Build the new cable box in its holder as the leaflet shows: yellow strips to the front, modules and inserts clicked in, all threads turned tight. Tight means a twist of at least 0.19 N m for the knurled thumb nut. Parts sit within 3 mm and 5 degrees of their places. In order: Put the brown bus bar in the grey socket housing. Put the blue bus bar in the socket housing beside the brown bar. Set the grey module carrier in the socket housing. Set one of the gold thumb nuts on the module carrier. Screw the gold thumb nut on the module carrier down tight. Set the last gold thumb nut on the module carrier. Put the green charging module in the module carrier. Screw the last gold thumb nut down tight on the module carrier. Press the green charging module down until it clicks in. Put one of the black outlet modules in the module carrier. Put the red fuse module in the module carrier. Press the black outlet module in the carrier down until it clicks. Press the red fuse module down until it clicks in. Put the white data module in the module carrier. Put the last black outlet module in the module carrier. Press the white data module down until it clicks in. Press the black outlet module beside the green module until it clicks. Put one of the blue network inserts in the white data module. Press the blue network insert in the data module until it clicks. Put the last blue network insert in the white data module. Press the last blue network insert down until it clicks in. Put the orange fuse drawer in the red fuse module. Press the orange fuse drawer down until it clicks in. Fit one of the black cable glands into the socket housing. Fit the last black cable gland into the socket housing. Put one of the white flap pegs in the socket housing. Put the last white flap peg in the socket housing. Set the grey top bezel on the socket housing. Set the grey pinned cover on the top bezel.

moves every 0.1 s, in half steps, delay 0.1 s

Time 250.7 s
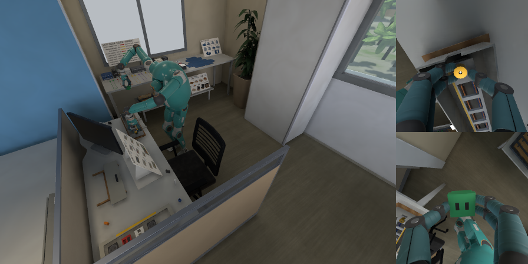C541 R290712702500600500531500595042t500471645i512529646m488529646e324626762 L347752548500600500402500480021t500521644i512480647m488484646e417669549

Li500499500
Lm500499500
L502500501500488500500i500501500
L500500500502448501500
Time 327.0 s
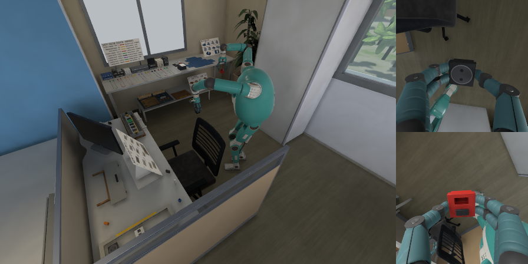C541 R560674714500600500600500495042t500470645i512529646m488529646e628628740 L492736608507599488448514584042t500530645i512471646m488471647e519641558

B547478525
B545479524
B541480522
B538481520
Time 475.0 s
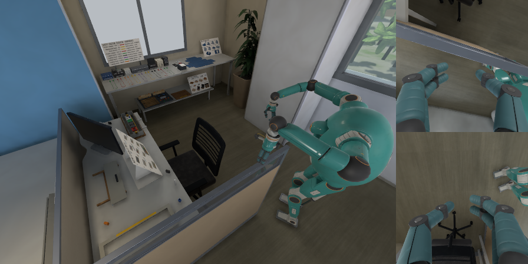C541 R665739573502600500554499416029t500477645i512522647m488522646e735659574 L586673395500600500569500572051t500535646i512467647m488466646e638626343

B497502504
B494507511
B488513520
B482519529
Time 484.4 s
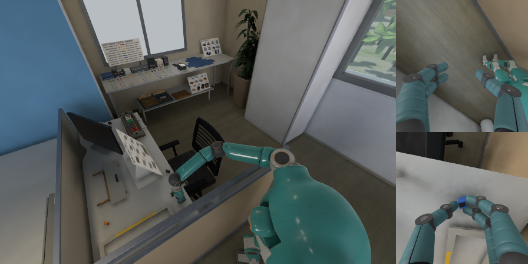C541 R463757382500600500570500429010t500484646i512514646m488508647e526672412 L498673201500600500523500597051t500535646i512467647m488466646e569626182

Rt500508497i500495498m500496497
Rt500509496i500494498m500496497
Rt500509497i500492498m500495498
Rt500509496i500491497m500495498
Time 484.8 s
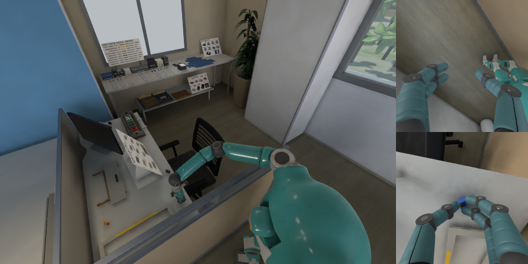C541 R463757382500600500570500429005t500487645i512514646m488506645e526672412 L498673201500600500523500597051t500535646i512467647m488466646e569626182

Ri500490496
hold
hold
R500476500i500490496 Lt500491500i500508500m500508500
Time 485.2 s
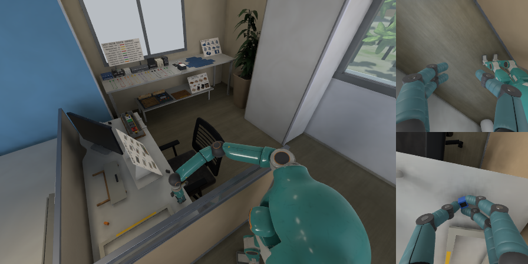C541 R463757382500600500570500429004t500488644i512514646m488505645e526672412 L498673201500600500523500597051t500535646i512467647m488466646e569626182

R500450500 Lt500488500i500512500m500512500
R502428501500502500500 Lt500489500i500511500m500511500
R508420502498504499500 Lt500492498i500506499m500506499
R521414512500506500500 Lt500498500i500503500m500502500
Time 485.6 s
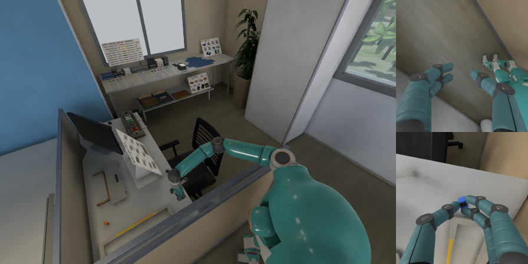C541 R463745382500600500570500428004t500488644i512514646m488505645e526667415 L498673201500600500523500597029t500523646i512477647m488477647e569626182

R541422522501510498500t500509497i500489496m500496499 Lt500493498i500505499m500505499
R559432530499516497500 Lt500487495i500510497m500510497
R567436535498518499500t500511496i500487495m500495498 Lt500502500i500500501m500500501
R571438537500520500500t500512494i500486494m500494497 Lt500506502i500497501m500497501
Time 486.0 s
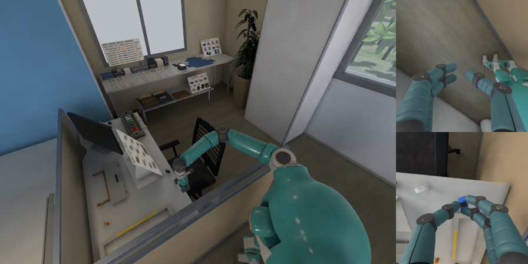C541 R473728387500600500563500422004t500488645i512514646m488505645e533656426 L498673201500600500523500597013t500514642i512484645m488484645e569626182

R571438537500520500500t500513494i500485494
R571440537499520497500m500493498e562452548
R569440536499520497500t500513494
R569438536499520497500 Li500499500
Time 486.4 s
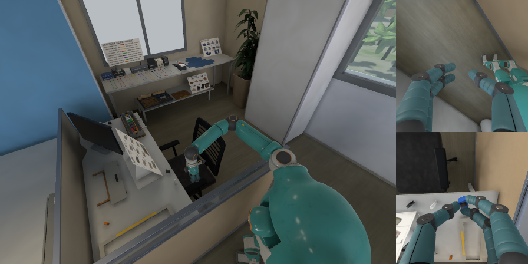C541 R489715395500600500550500414003t500489644i512514646m488504645e546646438 L498673201500600500523500597025t500521645i512480646m488479646e569626182

R571438537500520500500
R571438537500520500500
R571438537499518497500i500484493m500495497
R569440536499518497500
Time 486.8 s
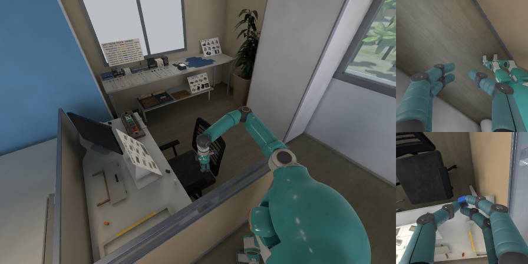C541 R505701403499600500537501407003t500489644i512514646m488503646e563637447 L498673202500600500523500597025t500522645i512479646m488479646e569626182

R571440537501520498500
R571438537500520500500
R569438536500520500500
R569438536499520497500
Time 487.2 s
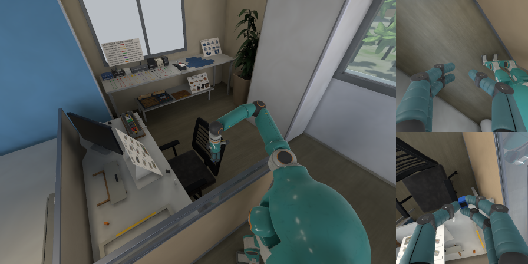C541 R521687412499600500522501403003t500489644i512514646m488503645e582631451 L498673201500600500523500597025t500522645i512479646m488479646e569626182

R566442534499518497500
R555452528501516498500
R539466521501512498500
R519482511t500511496i500485494m500497499
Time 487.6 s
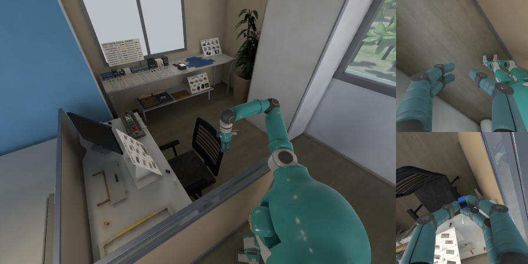C541 R535676418500600500509501400003t500489644i512514646m488503645e600628450 L498673201500600500523500597025t500522645i512479646m488479646e569626182

Rt500508497i500487495m500499500
hold
hold
hold
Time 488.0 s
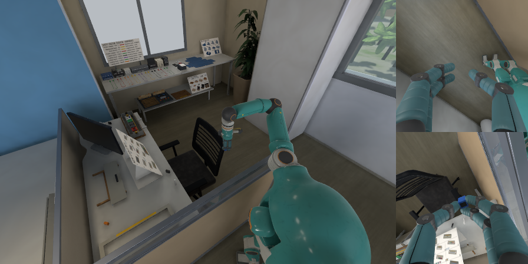C541 R536674419500600500508500400004t500488645i512514646m488504646e603628450 L498673201500600500523500597025t500522645i512479646m488479646e569626182

B500501496
B500503490
B501506483
R501500498 B502508476
B503511468
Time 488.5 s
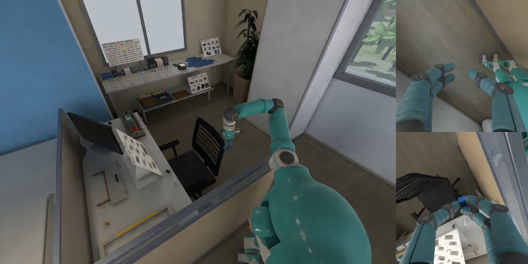C541 R539674420500600500505500400004t500488645i512514646m488504646e606628449 L494673203500600500526500597026t500522645i512479646m488479646e565626182

B503513462
B504515456
B504516450
B505518444
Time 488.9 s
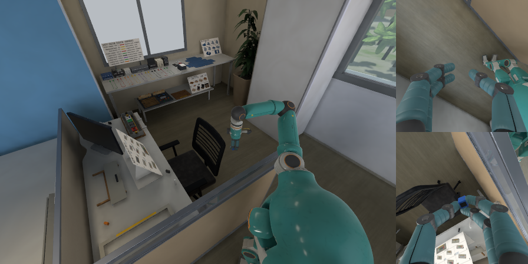C541 R549674420500600500494500400004t500488645i512514646m488504646e620628441 L480673210500600500537500593026t500522645i512479646m488479646e548626181

B505520440
B506522434
B506523430
B507524426
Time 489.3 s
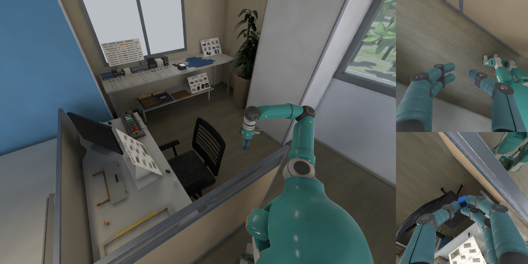C541 R567674419500600500476500403004t500488645i512514646m488504646e640628427 L460673226500600500553500585026t500522645i512479646m488479646e521626184

B507525424
Ri500486494m500499500 B507526422
B508526420
B508527419
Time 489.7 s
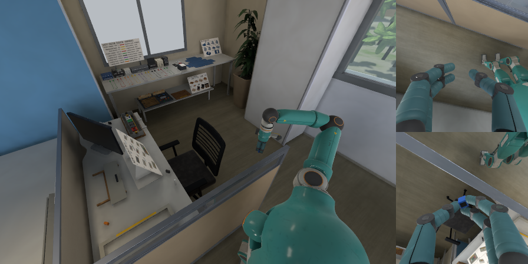C541 R588674413500600500453500411004t500488645i512514646m488504646e660628403 L438673250500600500572500570026t500522645i512479646m488479646e488626195

B508527417
B508527418
B508527419
B507526421
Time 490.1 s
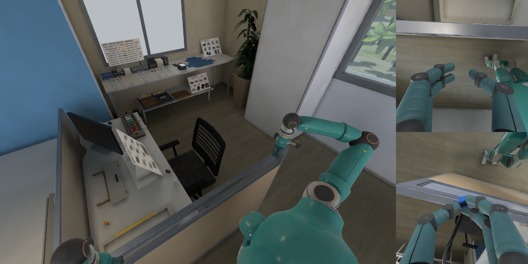C541 R608674401500600500433500426004t500488645i512514646m488504646e676628374 L422673281500600500587500549026t500522645i512479646m488479646e457626216

B507525421
B507525425
B507524428
B506522432
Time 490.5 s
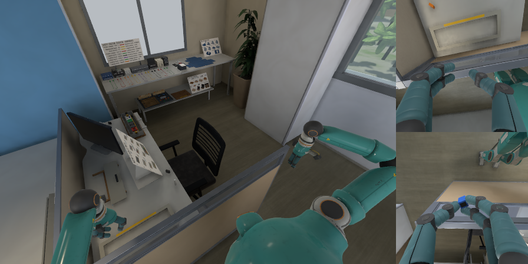C541 R624674386500600500417500444004t500488645i512514646m488504646e683628343 L415673314500600500596500527026t500522645i512479646m488479646e432626242

B505521437
B505520440
B505518445
B504516452
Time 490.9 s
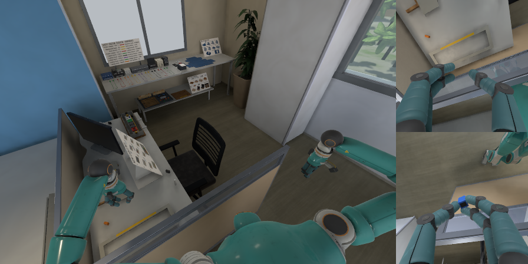C541 R634674370500600500407500462004t500488645i512514646m488504646e683628316 L415673341500600500600500507026t500522645i512479646m488479646e418626267

B504514459
B503511465
B502509471
B501507478
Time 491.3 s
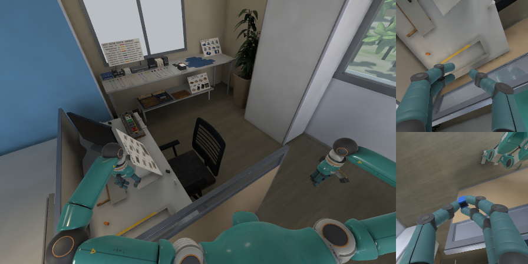C541 R638674359500600500403500475004t500488645i512514646m488504646e681628299 L418673360500600500600500494026t500522645i512479646m488479646e411626286

B501505485
B501503492
hold
hold
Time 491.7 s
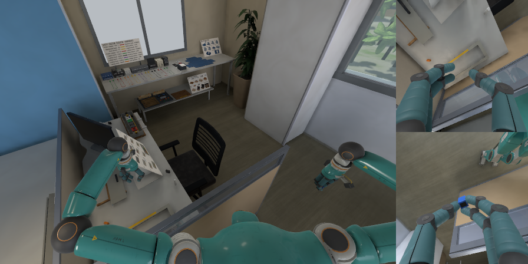C541 R640674354500600500402500480004t500488645i512514646m488504646e679628292 L419673366500600500599500489026t500522645i512479646m488479646e409626293

hold
hold
hold
hold
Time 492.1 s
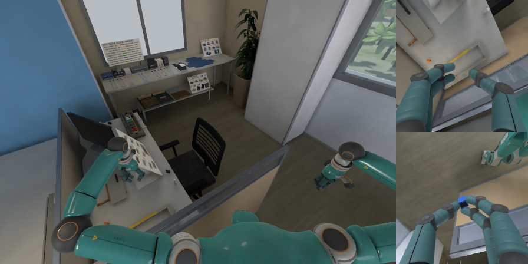C541 R640674354500600500402500480004t500488645i512514646m488504646e679628292 L419673366500600500599500489026t500522645i512479646m488479646e409626293

hold
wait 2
Le505492499
hold
hold
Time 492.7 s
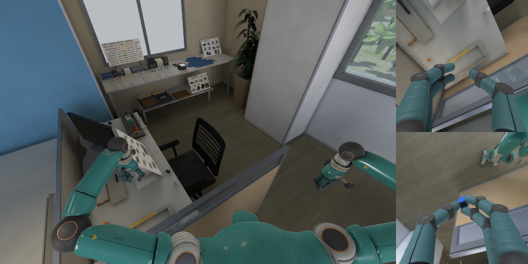C541 R640674354500600500402500480004t500488645i512514646m488504646e679628292 L419673366500600500599500489026t500522645i512479646m488479646e409626293

Le505492499
hold
Le505490499
hold
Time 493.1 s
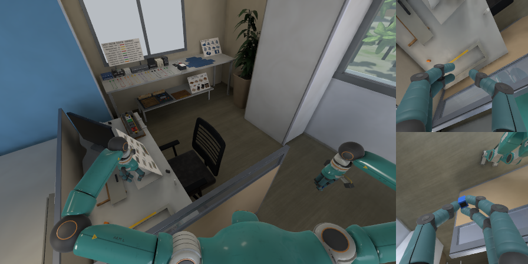C541 R640674355500600500402500480004t500488645i512514646m488504646e679627292 L420673366500600500599500489026t500522645i512479646m488479646e410624293

Le505488499
hold
hold
hold
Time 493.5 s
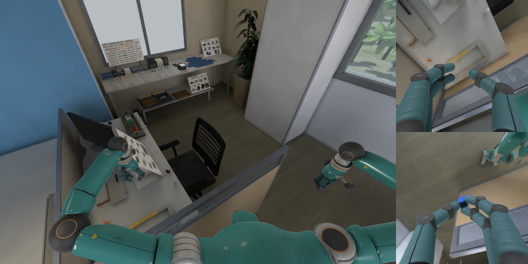C541 R640674354500600500402500480004t500488645i512514646m488504646e679628292 L419673366500600500599500489026t500522645i512479646m488479646e410622292

hold
L494508499500484500500
L485518494500464500500
L477526491500450500500
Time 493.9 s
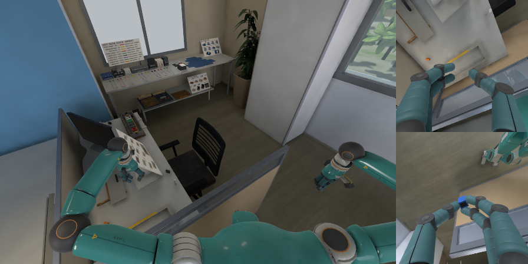C541 R640674354500600500402500480004t500488645i512514646m488504646e679628292 L419674366500600500600500498026t500522645i512479646m488479646e410622292

L473532491500440500500
L470532492500436500500
L470532492502436501500
L470532492502434501500
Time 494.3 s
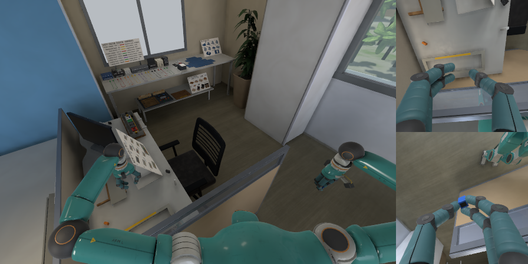C541 R640674354500600500402500480004t500488645i512514646m488504646e679628292 L412681364500600500591500542026t500522645i512479646m488479646e408627290

L468532491500434500500
L468532491500436500500
L468532491500436500500
L470532492500434500500e498506492
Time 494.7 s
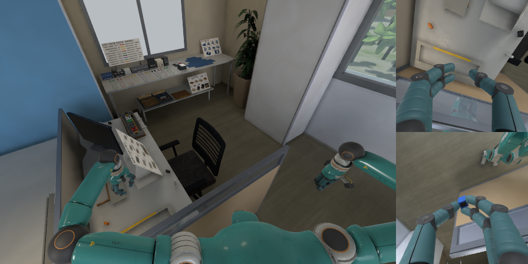C541 R640674354500600500402500480004t500488645i512514646m488504646e679628292 L406688362500600500559500581026t500522645i512479646m488479646e407631288

L470532492502434501500e498504492
L468532491502436501500e498504492
L468534491500434500500e499504495
L470534492500436500500e499504497
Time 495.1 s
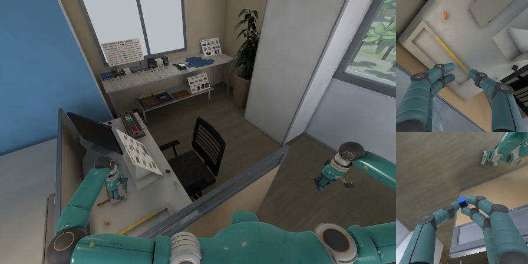C541 R640674354500600500402500480004t500488645i512514646m488504646e679627292 L399695360500600500513500599026t500522645i512479646m488479646e407632286

L470532492500436500500e499504497
L470530492502436501500e498502499
L468532491502434501500
L468532491500436500500
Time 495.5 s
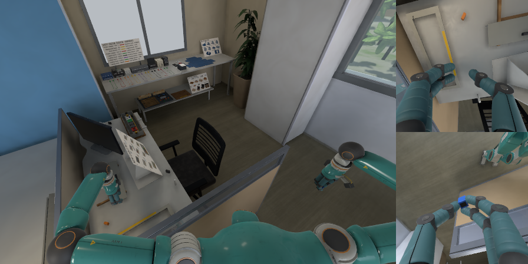C541 R640674354500600500402500480004t500488645i512514646m488504646e679627292 L392703358500600500463500593026t500522645i512479646m488479646e407633286

L470532492500436500500
L470532492502434501500
L470532492502434501500e499506506
L468532491500436500500e498506508
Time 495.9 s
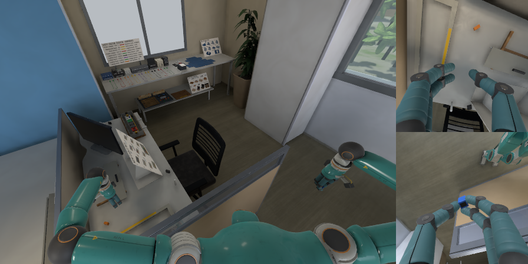C541 R640674355500600500402500480004t500488645i512514646m488504646e679627292 L385710356499600500423499563026t500522645i512479646m488479646e407632287

L468532491501436498500e498504511
L467530492502436501500e497502510
L469532493502436501500e496502514
L470534492500436500500e497506517
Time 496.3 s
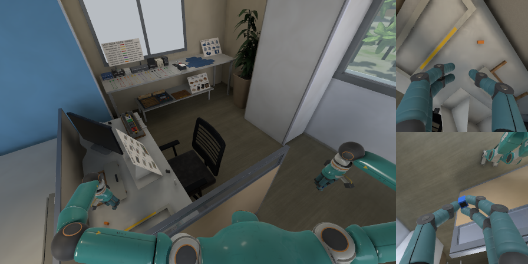C541 R640674354501600500402500480004t500488645i512514646m488504646e679628292 L378717355500600500402500519026t500522645i512479646m488479646e407633290

L470532492500436500500
L471534490500436500500
L469532489502434501500
L469532489502434501500
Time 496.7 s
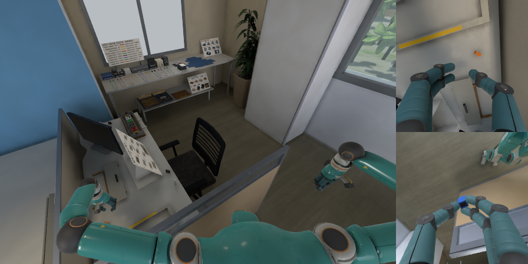C541 R640674355500600500402500480004t500488645i512514646m488504646e679628292 L371724353500600500405500469026t500522645i512479646m488479646e406635294

L468532491500436500500
L468534491500436500500
L468534491500434500500
L470532492502436501500
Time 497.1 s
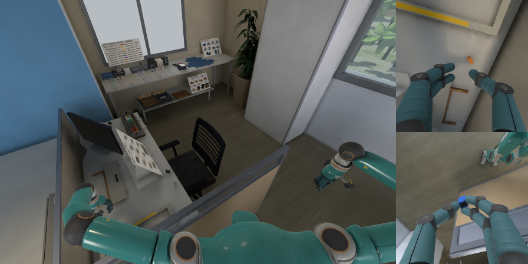C541 R640674355500600500402500480004t500488645i512514646m488504646e679628292 L364732351500600499432500427026t500522645i512479646m488479646e407637300

L470534492502438501500
L473544491500440500500
L474556494500446500500
L483552497502468501500
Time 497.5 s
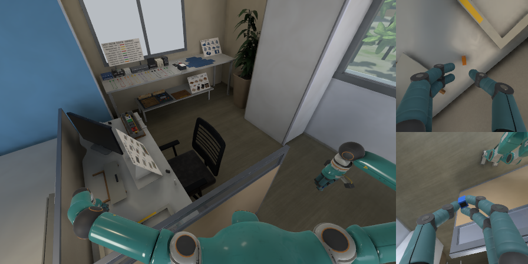C541 R640674354500600500402500480004t500488645i512514646m488504646e679628292 L358741349500600499473500404026t500522645i512479646m488479646e407643306

L496536500502490501500
L500518500
hold
hold
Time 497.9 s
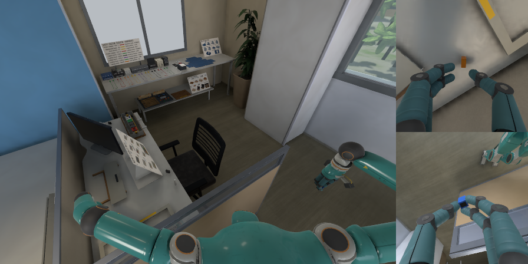C541 R640674354500600500402500480004t500488645i512514646m488504646e679628292 L357748349500600500483500402026t500522645i512479646m488479646e407650310

hold
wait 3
L505524496500498500500
L509548493
L506550494500498500500
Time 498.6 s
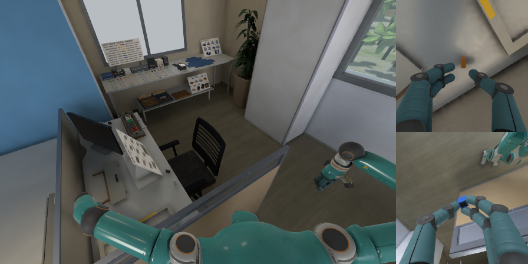C541 R640674354500600500402500480004t500488645i512514646m488504646e679628292 L357750348500600500483500401026t500522645i512479646m488479646e407651310

L501536498
L500518500
hold
L500500500
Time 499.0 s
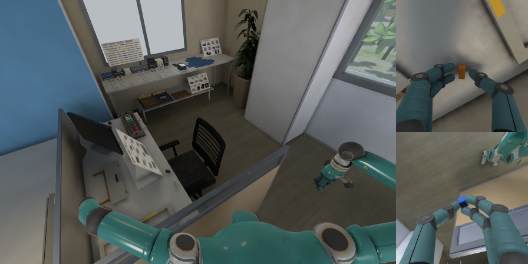C541 R640674355500600500402500480004t500488645i512514646m488504646e679628292 L358758348500600500484500401026t500522645i512479646m488479646e408656312

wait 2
Lt500495500i500505500m500504500
hold
Lt500495500m500504500
Lt500495500i500505500m500504500
Lt500495500i500505500m500504500
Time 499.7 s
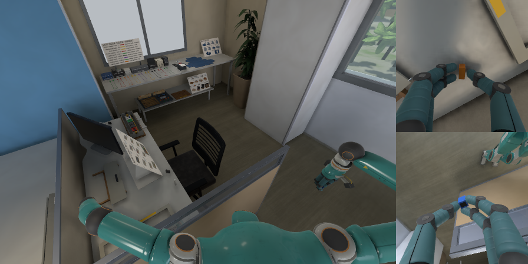C541 R640674354500600500402500480004t500488645i512514646m488504646e679628292 L358758348500600500484500401017t500517645i512483646m488482646e408656312

Lt500495500i500505500m500504500
Lt500495500i500505500m500504500
Lt500499500i500501500m500500501
Lt500494497i500505498m500504498
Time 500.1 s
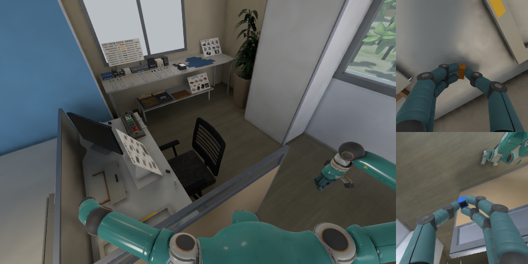C541 R640674354500600500402500480004t500488645i512514646m488504646e679628292 L358758348500600500484500401009t500513646i512487647m488486647e408656312

Lt500488494i500509496m500509496
Lt500484492i500513495m500512495
Li500512495
Li500513494m500512495
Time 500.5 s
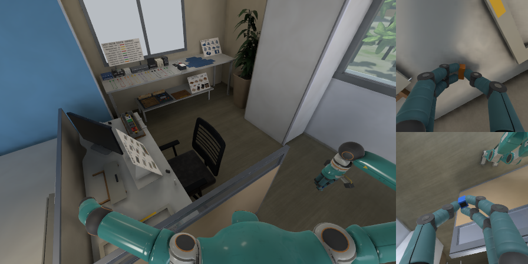C541 R640674354500600500402500480004t500488645i512514646m488504646e679628292 L358758348500600500484500401007t500511645i512488647m488487646e408656312

hold
hold
R484512511500502500500 L500474500
R468526527500504500500 L500446500
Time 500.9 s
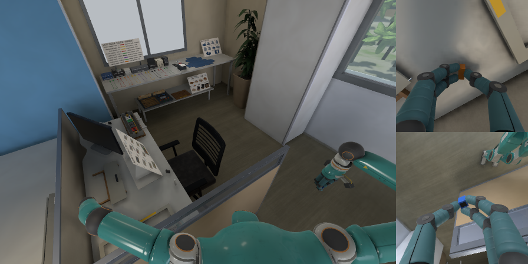C541 R640674354500600500402500480004t500488645i512514646m488504646e679628292 L358758348500600500484500401007t500511645i512488646m488487646e408656312

R454538538500506500500 L500424500
R445546546500506500500 L502414501500502500500
R441550549502506501500 L504422500500514500500
R441548549502508501500 L509444501498528499500
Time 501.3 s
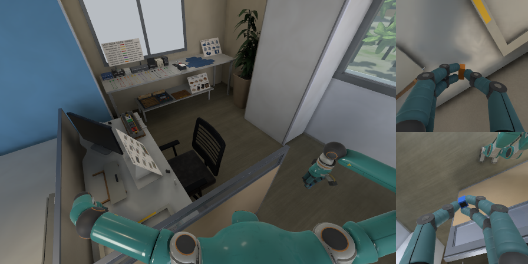C541 R631682362501600499401501483004t500488645i512514646m488504646e678629306 L358743348499600500483500401007t500511645i512488646m488487646e407645306

R439548548502508501500t500510496i500484493m500498499 L514462504498534499500
R442546547502506501500t500509497i500486494m500499500 L519474507500536500500
R453538540502506501500 L519480507500538500500
R466526526t500510496i500485493m500498499 L518482506498538499500
